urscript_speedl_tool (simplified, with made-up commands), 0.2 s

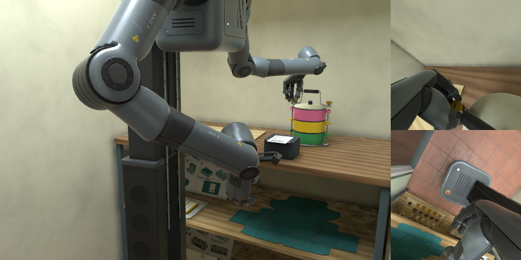R 158 358 879, 46 36 81, -38 91 -18, 35, tips 17 21 124, 26 72 125, 6 73 124, -15 73 121. L 463 198 1590, -1 100 -1, 37 0 -93, 17, tips 17 -31 123, 25 -64 124, 6 -64 125, -13 -40 66. Base. Camera 1244, 0 21 98, 100 1 0

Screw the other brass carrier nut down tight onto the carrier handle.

right: speedl(in_tool([0.000, 0.000, 0.000, 0.00, 0.00, 0.00]), a=5)
right: rq_move(163)
right: set_thumb([0.000, 0.000, 0.000])
right: set_index([0.000, 0.000, 0.000])
right: set_middle([0.000, 0.000, 0.000])
right: set_ring([0.000, 0.000, 0.000])
left: speedl(in_tool([-0.007, 0.002, 0.001, 0.01, -0.03, 2.10]), a=5)
left: rq_move(250)
left: set_thumb([0.000, 0.008, 0.006])
left: set_index([0.000, 0.000, 0.002])
left: set_middle([0.000, 0.000, 0.000])
left: set_ring([0.000, 0.000, -0.006])
set_base([-0.001, 0.000, 0.01])
